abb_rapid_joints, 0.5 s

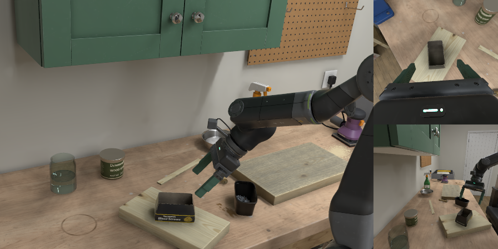R joints 74 10 103 37 45 -65, 216 -393 150, 53 -30 -80, -50 -86 0, 108. Torso joints 419. Camera 857 450 782, -52 -75 -41, -84 54 9
MoveAbsJ [73.9,10.1,102.9,36.8,44.5,-65.3], vmax, fine, tool0;
g_MoveTo 108.1;
Set_torso [418.8];

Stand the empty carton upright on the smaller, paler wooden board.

Stop;
